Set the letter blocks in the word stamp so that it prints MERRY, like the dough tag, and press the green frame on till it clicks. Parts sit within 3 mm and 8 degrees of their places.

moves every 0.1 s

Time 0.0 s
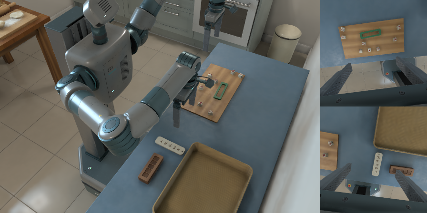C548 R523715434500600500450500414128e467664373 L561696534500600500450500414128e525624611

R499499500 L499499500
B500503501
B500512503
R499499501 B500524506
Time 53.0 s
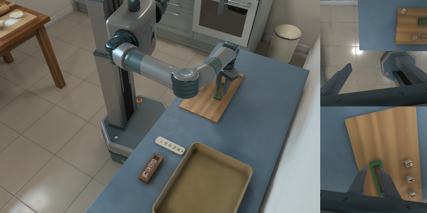C548 R581757512499600500439500579036e525682449 L590696621500600500462500407128e544624692

R548499559500506499500
R548499559500506499500
R548500558500506499500
R548500558501506498500
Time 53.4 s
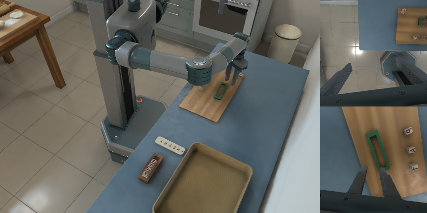C548 R596757530499600500445500583036e539683468 L590696621500600500462500407128e544624692

R548501557501506498500
R543503553500506498500
R537506546500505499500
R528508535500504499500
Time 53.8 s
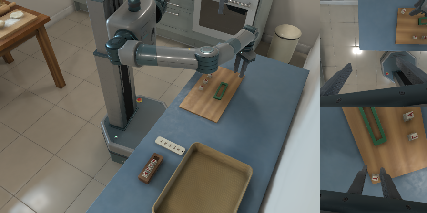C548 R611758547499600500450500587036e549685489 L590696621500600500462500407128e544624692

R520509523
R512507513
hold
hold
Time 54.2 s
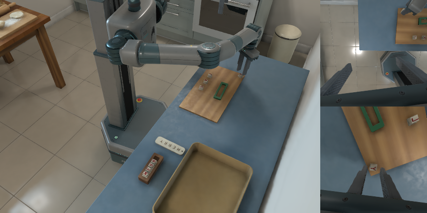C548 R616761553499600500452500588036e552688498 L590696621500600500462500407128e544624692

hold
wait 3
R498499499
R498499498
hold
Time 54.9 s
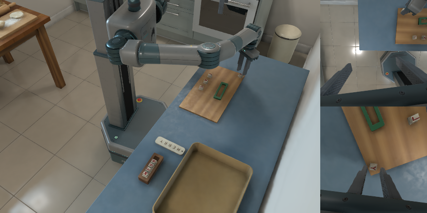C548 R616761554500600500452500588036e552688498 L590696621500600500462500407128e544624692

R498499498
hold
hold
hold
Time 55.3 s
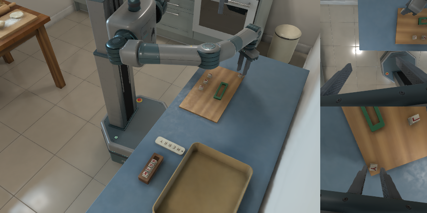C548 R616761553500600500452500588036e552688498 L590696621500600500462500407128e544624692

R498506499
R498514499500499500500
R498517499
R499514499
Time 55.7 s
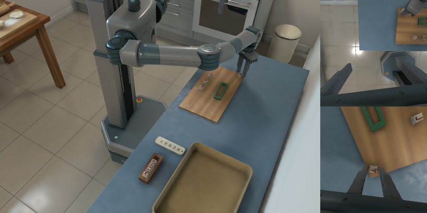C548 R616764553500600500451500587036e552690497 L590696621500600500462500407128e544624692

hold
hold
hold
R498500499500500500473
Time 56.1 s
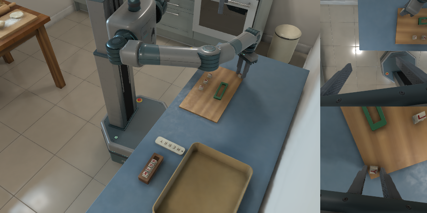C548 R616766553500600500451500587036e552691497 L590696621500600500462500407128e544624692

hold
hold
hold
R499497500
R498487499
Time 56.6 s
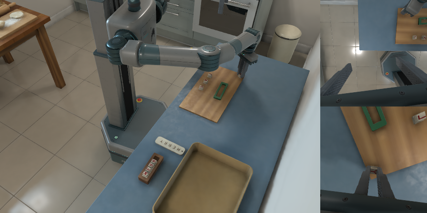C548 R616766553499600500451500587018e552691497 L590696621500600500462500407128e544624692

R497475498500501499500
R493467493500504499500
R487466485500508500500
R478475475500513500500
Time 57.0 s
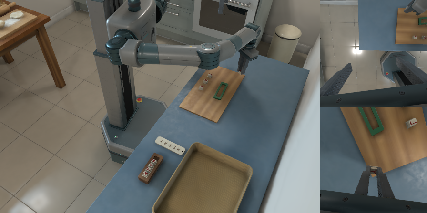C548 R614758551500600500455500589018e551686494 L590696621500600500462500407128e544624692

R470485466500517500500
R463494458500521501500e480488448
R459497453501524501500
R457498451501526501500
